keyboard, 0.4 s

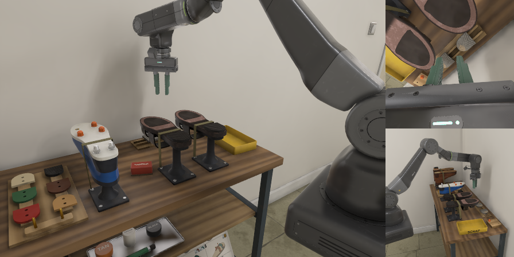R -110 228 931, -1 100 0, -99 -1 13, 24. Base. Camera 452, 0 37 93, 100 -1 0

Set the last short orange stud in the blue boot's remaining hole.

> d67 w62 q17
